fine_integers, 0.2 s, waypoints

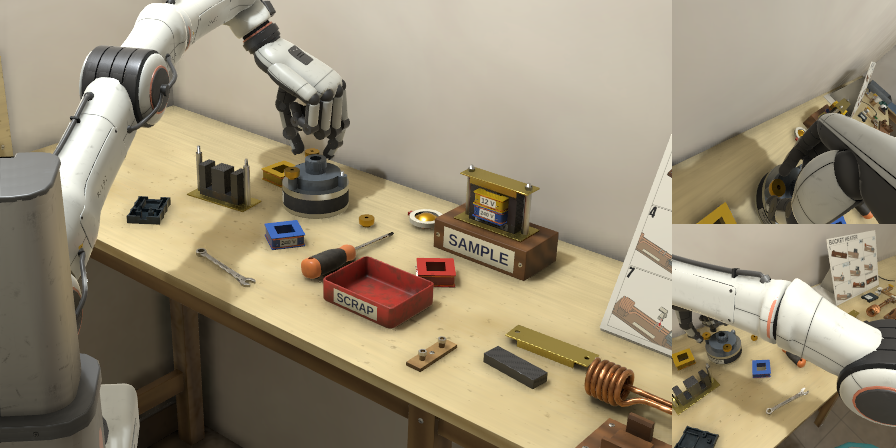R 713 -378 90, 2 0 -100, -42 -91 -1, 17, tips 22 39 176, 21 95 178, 9 60 103, -14 56 92, -31 56 81. Base. Camera -1066 -263 799, 90 -8 -43, -8 -100 1
71319,-37754,8989,-30677,6703,-271,1711,2154,3931,17633,2142,9522,17820,908,6022,10257,-1384,5608,9185,-3071,5570,8143,0,0,0

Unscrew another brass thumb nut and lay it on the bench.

71248,-37619,8656,-30449,7536,-111,1739,2131,3959,17636,2085,9479,17795,901,6092,10393,-1381,5683,9360,-3011,5582,8328,5,-4,-2
